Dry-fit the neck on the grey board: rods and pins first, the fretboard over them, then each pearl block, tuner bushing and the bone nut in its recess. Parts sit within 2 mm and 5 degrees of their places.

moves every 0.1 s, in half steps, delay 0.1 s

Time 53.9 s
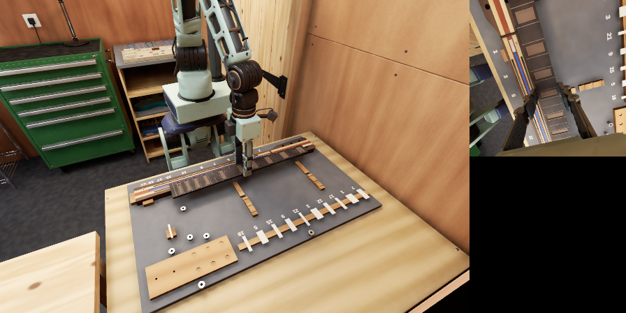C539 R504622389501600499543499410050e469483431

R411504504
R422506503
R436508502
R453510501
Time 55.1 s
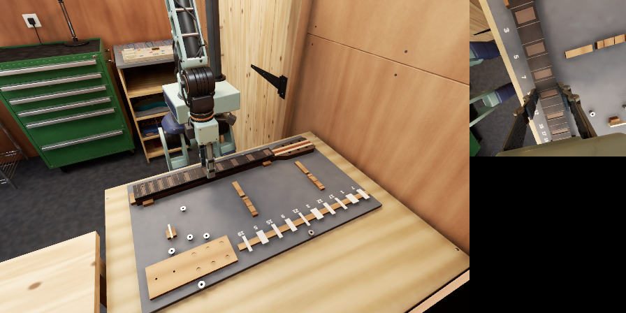C539 R478626390500600499543499410050e459481433

hold
R501502498
R498502504
R498502505
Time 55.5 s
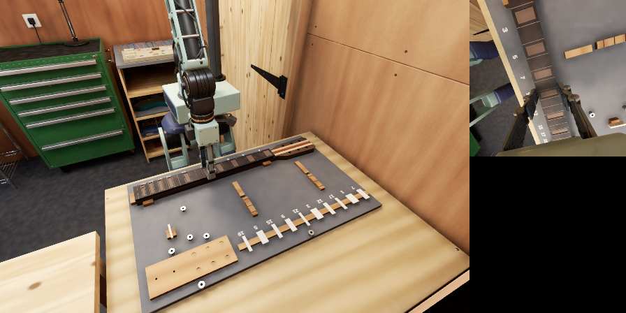C539 R478627390500600499543499410050e459482432

R498504504
R502502496
R501502498
R499504502
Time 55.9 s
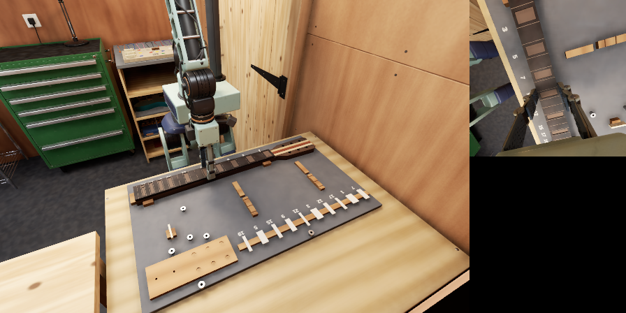C539 R478627390500600499543499410050e459482432

R499506502
R499508502
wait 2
R498510499
hold
R499512502
R501512503
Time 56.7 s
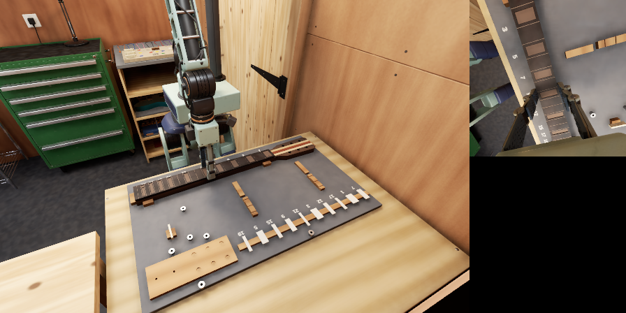C539 R478627390500600499543499410050e459482432

R499514502
R497514501
R498510499
R500506500
hold
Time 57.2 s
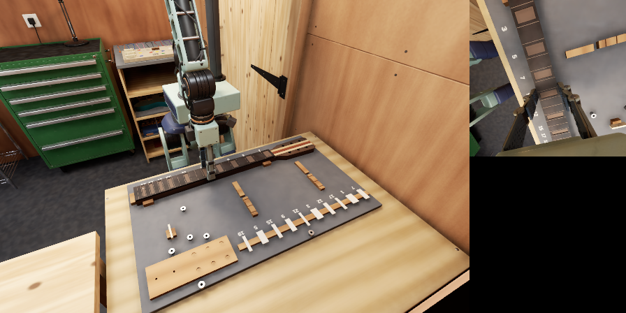C539 R478628390500600499543499410050e459482431

hold
R500502500
R500500500503500499512
hold
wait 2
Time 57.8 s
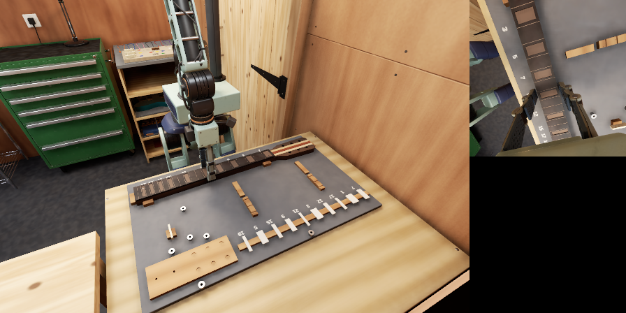C539 R478628390500600500543500410060e459482431

hold
hold
R500488500
R503474497500500500492
R523468488
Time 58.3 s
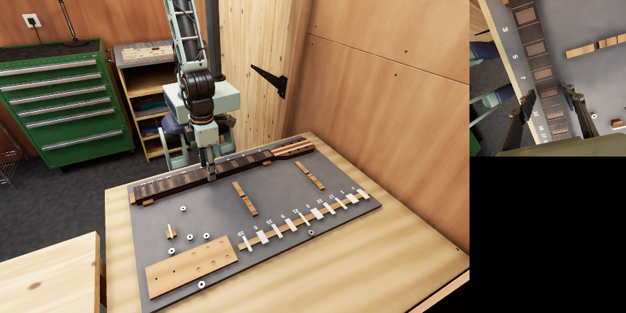C539 R478627390500600500543500410062e458482432

R544474474
R569484463500500500500
R584490454
R593496449
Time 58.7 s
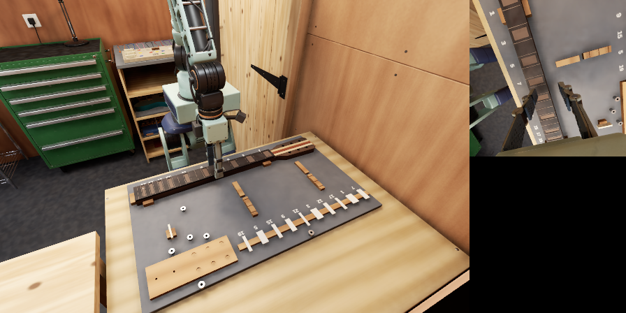C539 R487621385500600500543500410054e461481432

R596500446
R596502446
R596500446498500499500
R596500446
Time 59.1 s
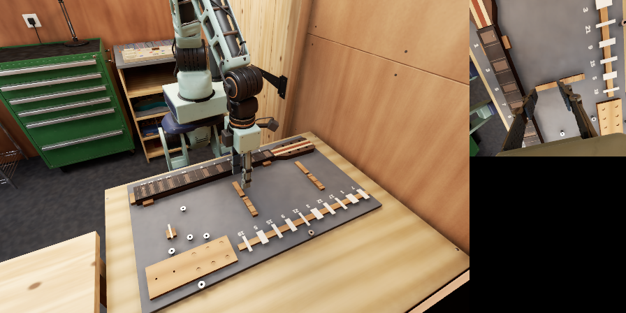C539 R507620374500600500543500410054e470488422

R597500444
R594502445
R596504446
R595510448
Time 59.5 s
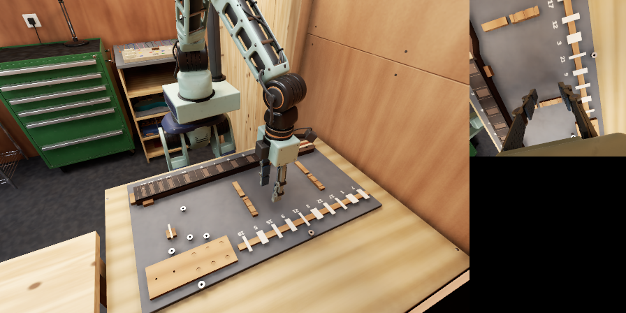C539 R528620362500600500543500410054e480497413

R587514451
R571520459
R555526470
R532528481
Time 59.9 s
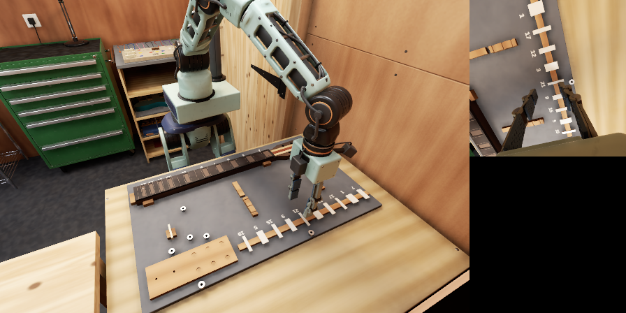C539 R547623352500600500543500410054e492510405

R515522491
R504512495
hold
hold
